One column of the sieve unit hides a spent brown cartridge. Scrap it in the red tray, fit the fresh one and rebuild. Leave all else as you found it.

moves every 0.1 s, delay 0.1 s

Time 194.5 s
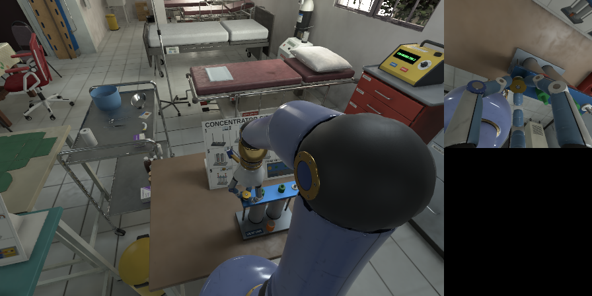C544 R521639347500600500599500514025t500480646i517511646m482510645e530531280

Rt500499500i500501500m499500500
R500499500500499500500i501500500m499500500
R500499500500498500500t500498500i501500500m499500500
Rt500498500i502500500m499501500
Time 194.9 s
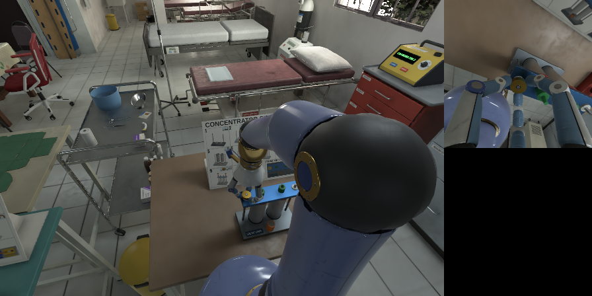C544 R521639347500600500599500516029t500478646i519512646m480511646e530531280

R500498500500499500500t500494500i505502500m495503500
R500490500t500493500i506503500m494503500
R501480500
R505469500500498500500i503501500
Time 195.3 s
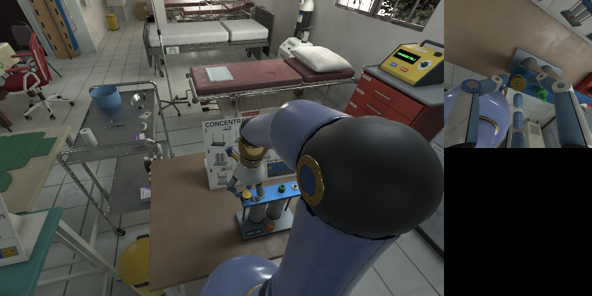C544 R521635347500600500599500516041t500471646i524515646m475514646e530531277

R512462500500493500500
R523472499500476500500
R533488500499457500500
R540499501499448500500
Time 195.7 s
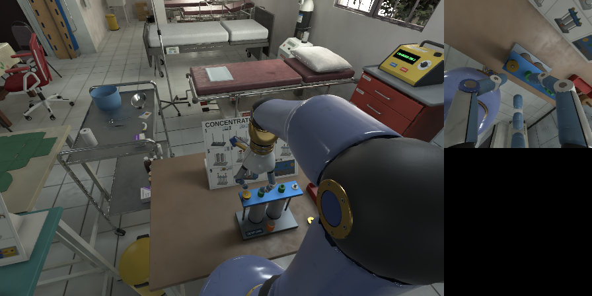C544 R530624347500600501587500549043t500471646i525515646m474515646e532530271

R544505500500446500500
R546506499500446500500
R546506499500446499500
R546506500500446499500
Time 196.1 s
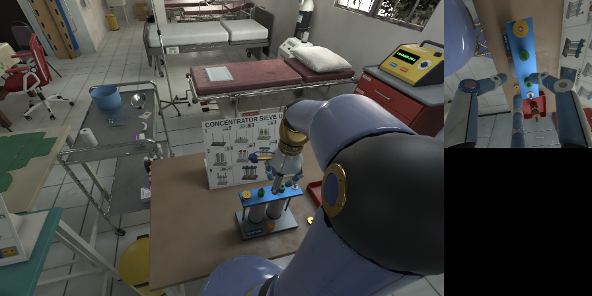C544 R549626347499600500527500596043t500471646i526515646m474515646e534530274

R546507500500446499500
R546506500501446499500
R545507500501447499500
R542509500500447499500
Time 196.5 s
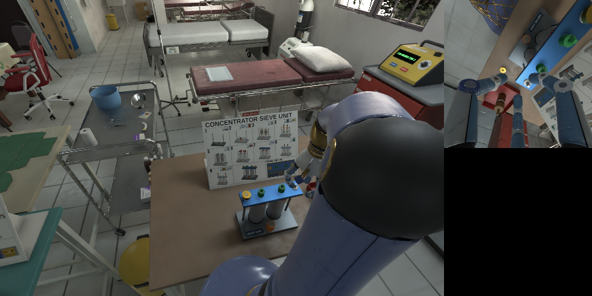C544 R568629347499600501451499587043t500471646i526515646m474515646e536531281

R539513501500447499500
R534519501500452499500
R529527500500460499500
R523539500501476499500
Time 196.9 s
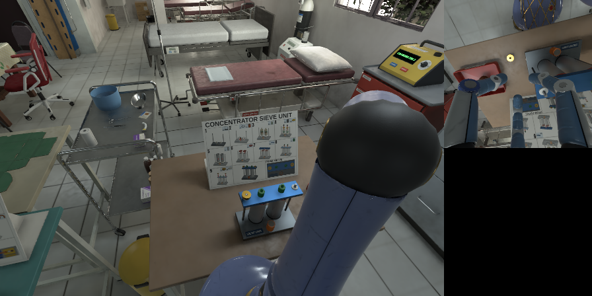C544 R583637347499600500407500536043t500471646i526515646m474515646e540534292

R516548501501491500500
R508553501
R502555500500500499500
R499553500
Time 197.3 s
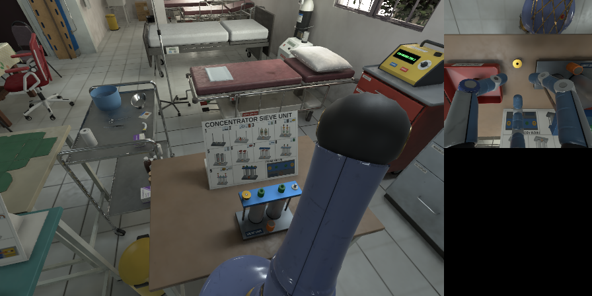C544 R588658347499600499404499528043t500471646i526515646m474515646e546540305

R498549500
R499538500
R499526500
R499513500
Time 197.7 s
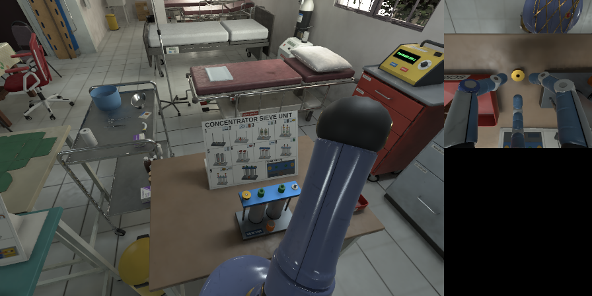C544 R587675347499600499404500528043t500471646i526515646m474515646e552547315

hold
hold
hold
R500507501
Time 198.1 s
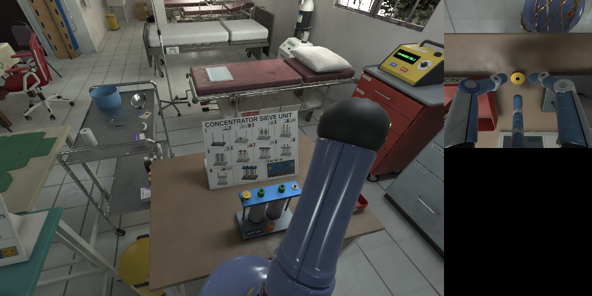C544 R587676347500600500404500528043t500471646i526515646m474515646e552547315

R501515502
R501518502
R500516500t500501500i498499500m502499500
R500509499t500507500i493496500m506497500
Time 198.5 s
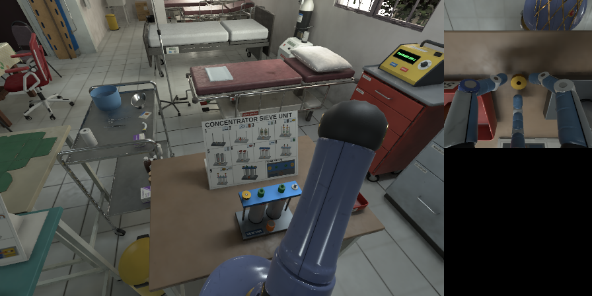C544 R588683348500600500404500528043t500471646i525515646m475514646e555551319

R500503500500499500500t500503500i498499500m502499500
Rt500503499i495497498m505497498
R500500500500501500500t500501500i499499500m501500500
Rt500503501i497498501m503499501
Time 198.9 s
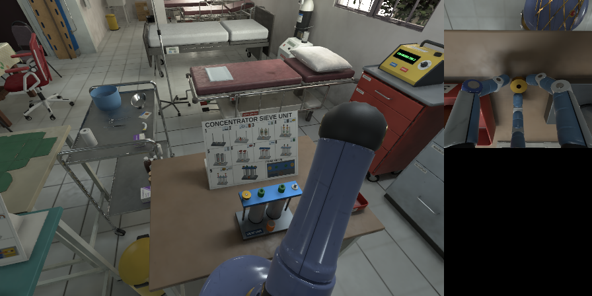C544 R588684348500600500404500528032t500476646i520512645m479512645e556552319

hold
Rt500504500i496498500m503498500
Rt500502499
R500498500t500505498i492496497m507496497
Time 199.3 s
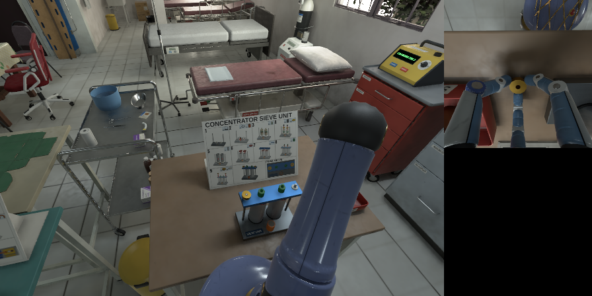C544 R588684348500600500404500529027t500479646i518511647m481511647e556552319

R500491500t500508497i489494495m511494495
R499482500
R499469500i490494495
R500458500
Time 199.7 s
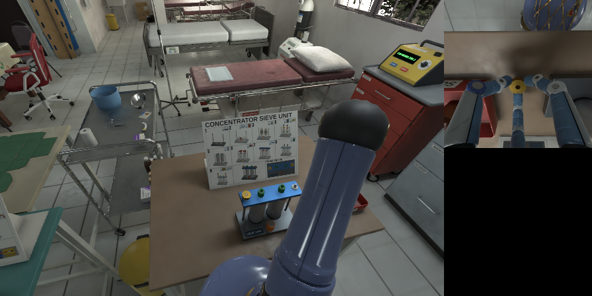C544 R588676348500600500404500528024t500480646i517510646m482510646e552547315

R499451500m510494495e479479474
R498449501t500509496i488493494m512493494e479480472
R493449503500498500500t500510496i487492493m513493494e482482471
R488450505500495500500t500511495i486492492m514493493
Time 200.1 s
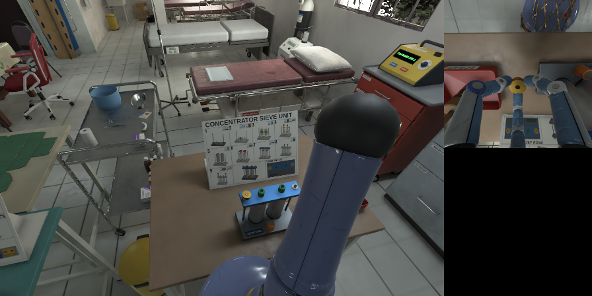C544 R586655348500600501404500528024t500480646i517510646m482510646e544539303

R481452508499485500500
R475456511499474500500i487492493
R469461514499469501500
R465466516499469501500
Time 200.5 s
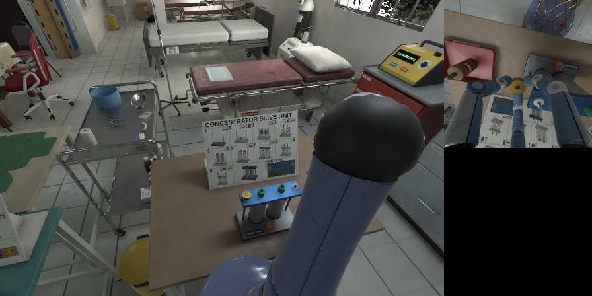C544 R576636352500600500400500496024t500480646i517509646m483510646e539534292

R467478516500471500500
R471489514500475500500
R482503508500485501500
R493512503
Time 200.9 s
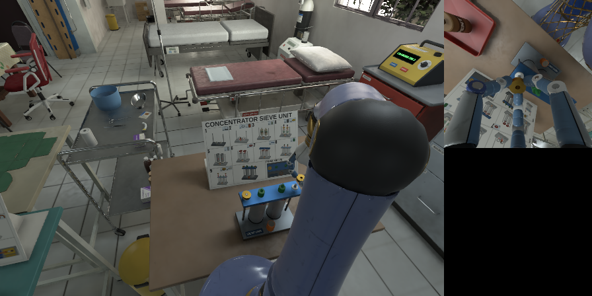C544 R564631358500600500407500463024t500480646i517509646m483510646e536533290

R500511500
hold
hold
Rm513492493
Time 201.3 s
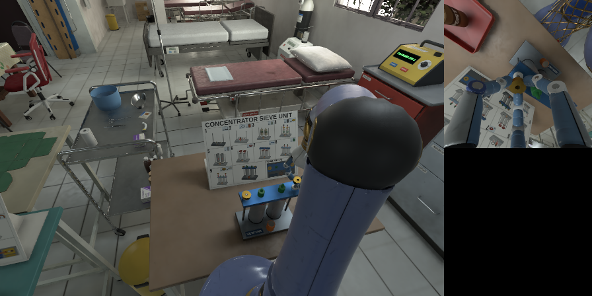C544 R564634358500600500407500462024t500480646i517509646m483510646e536533291

hold
R500500499
hold
R500502499
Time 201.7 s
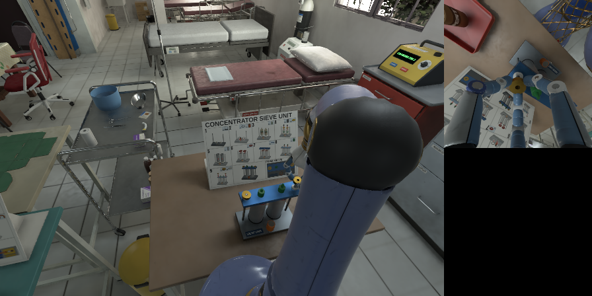C544 R564634357500600500407500462024t500480646i517509646m483510646e536533291

R500503500t500509497i489494495m511493495
R500504500t500507497i491495496m508494496
R500504500
R500504499m509495496
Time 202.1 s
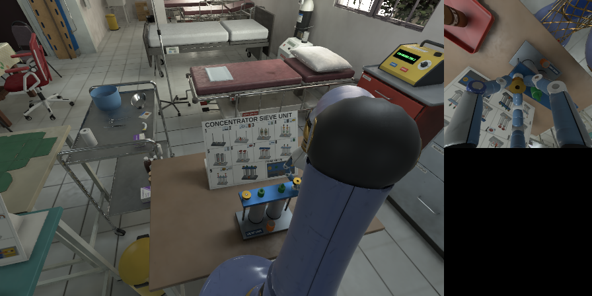C544 R564635357500600500407500463024t500479646i517509646m482510646e537534291

R499503500
R500500500
Rt500509496i490494495m511494495
hold
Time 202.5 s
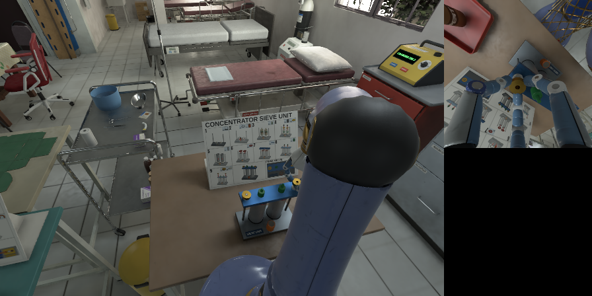C544 R564636357500600500407500463024t500480646i517510646m482510646e537534292

hold
R500499500
hold
Rt500508497i491494495m510494495
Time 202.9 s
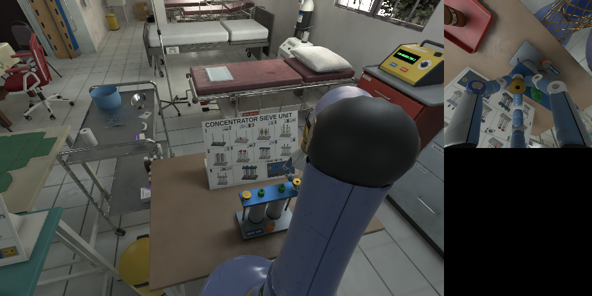C544 R564636357500600500407500463024t500480646i517510646m482510646e537534292

R500498500t500507497i491495496m509495496
R499497500
R499497500
hold
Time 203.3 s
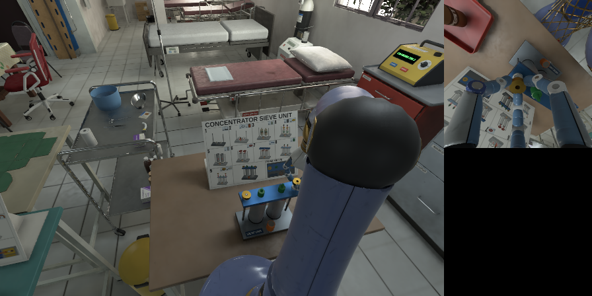C544 R564635357500600500407500463024t500480646i517510646m482510646e536533291

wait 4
R500500500
hold
hold
R500500500
R500501500
R500503500
R500503500
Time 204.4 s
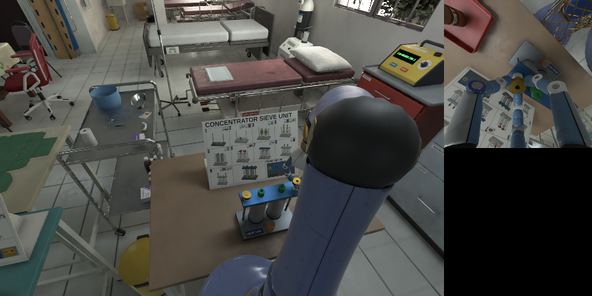C544 R564635357500600500407500463024t500480646i517510646m482510646e536534291

R500503500
R500502500
R500502500
R500502500
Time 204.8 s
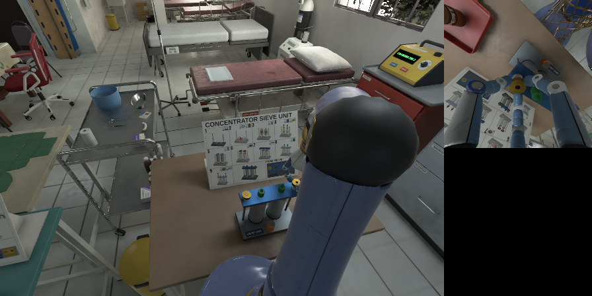C544 R564637357500600500407500463024t500480646i517510646m482510646e537534292

R500503500
R500503500
R500503500
R500502500i492494496
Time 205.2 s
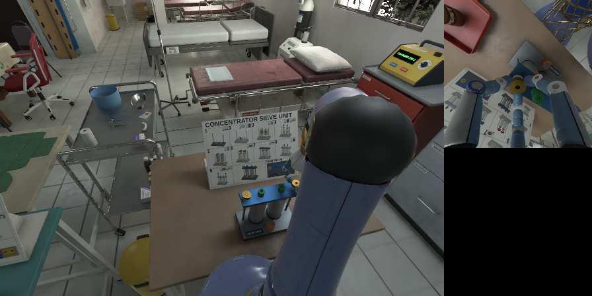C544 R564638357500600500407500463024t500480646i517510646m482510646e537534293

R500502500t500508497i491493495m510495495
Rt500507497i492494496m509495496
R500499500t500508497i490494495m510494495
Rm511494495
hold
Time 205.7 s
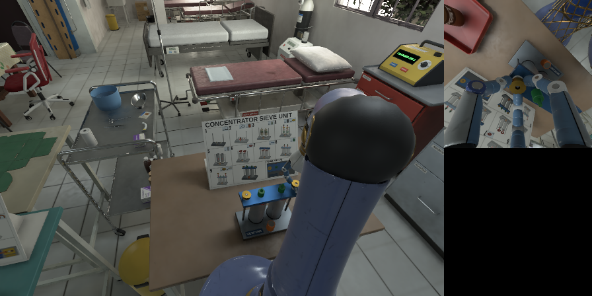C544 R564638357500600500407500463024t500480646i517509646m482510646e537534293

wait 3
R500500500500525500500t500507497i492494496m509495496
R500500500500549500500
R500500500500560500500t500508497i490495496m509494496
R500500500499561500500t500509496i488494495m510493495
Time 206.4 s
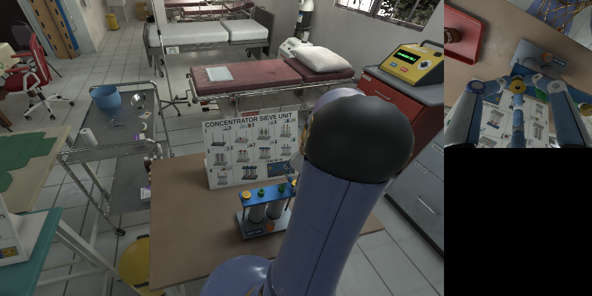C544 R564638357500600500400500507024t500480646i518509646m483511646e536534293

R500500500499561500500t500510496i487493494m512492494
R500500500500560500500t500511495i486493493m513491493
R500500500500561500500
R500500500500561500500
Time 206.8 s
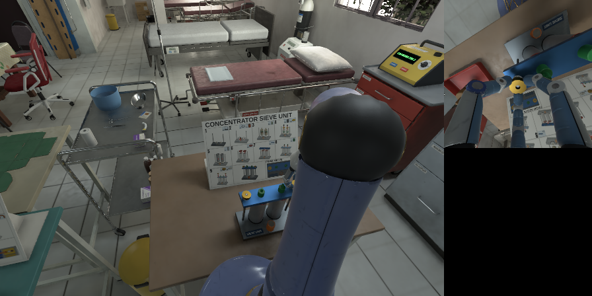C544 R564638357500600500443500582024t500480646i517509646m483511646e534534294

R500500500500561500500
R500500499500560500500
R500500499500561500500
R500500500499561500500
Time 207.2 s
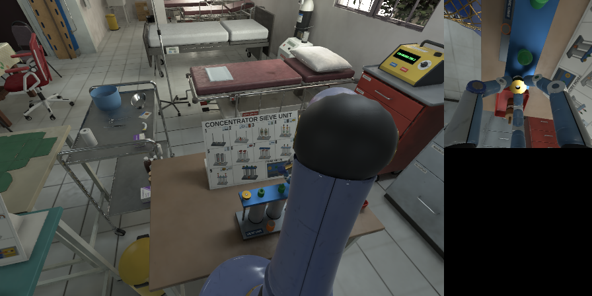C544 R564638357500600501529500596024t500480646i517509646m483511646e533534294

R500500500499561500500
R500500499500560500500e492501503
R500500499500561500500
R500500499500560500500
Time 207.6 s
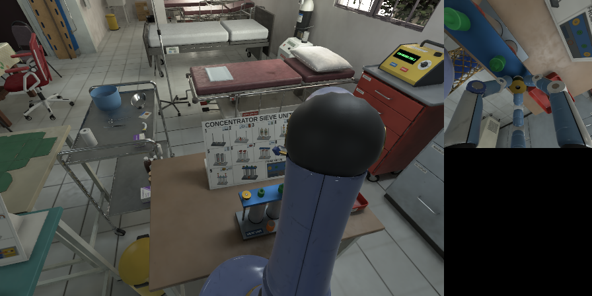C544 R564639357500600500592500538024t500480646i517509646m483511646e530535296

R500500499500561500500
R500500499499561499500
R500500500499561500500i485494493m511490494
R500500500500557500500t500508497i489495495m509493496
